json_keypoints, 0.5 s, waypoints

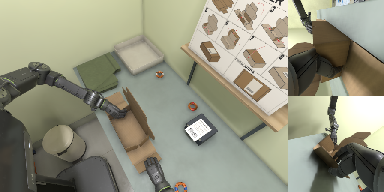R 487 -154 839, 14 56 -82, -10 83 55, 24, tips 13 21 104, 18 58 105, 3 57 105, -11 57 102, -23 59 92. L 483 174 821, 71 9 -70, -9 100 4, 0, tips 14 -35 103, 18 -45 104, 4 -46 104, -10 -45 102, -23 -44 92. Base. Camera 418 -267 1650, 23 49 -84, 89 -45 -2
{"right": {"points": [470.4, -220.9, 937.5, 489.0, -171.9, 827.3, 484.8, -135.5, 851.5], "thumb": [12.8, 21.1, 104.3], "index": [18.1, 58.3, 104.9], "middle": [3.3, 56.9, 105.4], "ring": [-10.7, 57.4, 102.0], "little": [-23.3, 59.1, 91.9]}, "left": {"points": [398.1, 163.2, 904.7, 482.0, 184.1, 820.9, 483.9, 164.2, 820.1], "thumb": [13.6, -34.8, 103.0], "index": [18.2, -45.3, 104.3], "middle": [3.8, -45.6, 104.0], "ring": [-9.9, -44.7, 102.1], "little": [-23.1, -44.0, 91.8]}, "base": [0.0, 0.0, 0.000]}

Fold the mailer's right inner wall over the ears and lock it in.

{"right": {"points": [468.9, -199.7, 929.6, 487.2, -148.2, 821.1, 483.7, -117.5, 841.4], "thumb": [12.9, 27.0, 103.3], "index": [18.0, 55.5, 104.8], "middle": [3.3, 52.9, 105.4], "ring": [-10.7, 53.4, 102.0], "little": [-23.3, 55.2, 91.9]}, "left": {"points": [397.9, 164.2, 900.5, 482.7, 185.5, 817.7, 484.6, 165.6, 816.9], "thumb": [18.0, -52.9, 94.7], "index": [16.8, -33.5, 98.7], "middle": [4.0, -42.6, 102.0], "ring": [-9.8, -42.7, 101.2], "little": [-23.0, -44.5, 91.7]}, "base": [0.0, 0.1, 0.000]}
